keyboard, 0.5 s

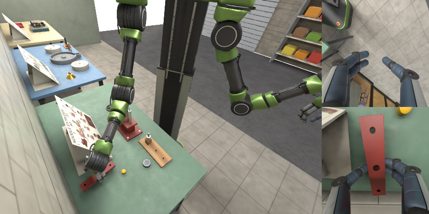R -262 808 361, 0 100 0, 75 0 -66, 32, tips 0 -23 144, 12 26 146, -12 26 146. L 789 475 530, 0 100 0, 100 0 -6, 30, tips 0 24 146, 12 -23 147, -12 -23 147. Base. Camera 856, 6 65 75, 100 -9 0

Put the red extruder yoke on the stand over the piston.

R> d89 r65 w31 q27 x15
